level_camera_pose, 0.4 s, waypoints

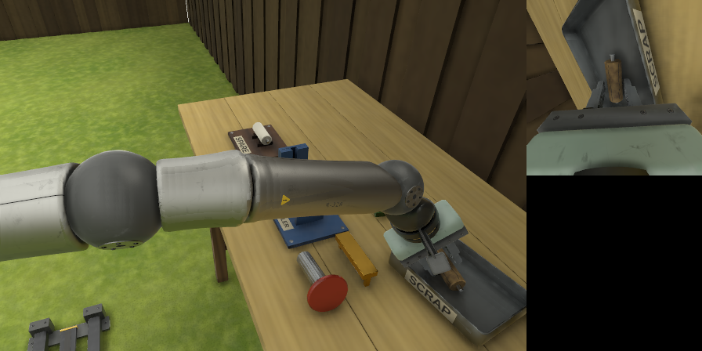R 308 515 436, 57 82 9, -81 57 -13, 34. Base. Camera 544, 0 60 80, 100 1 0
R577629359557582509419557487034 B500500500

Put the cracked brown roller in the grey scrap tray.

R576627359557582509419557487034
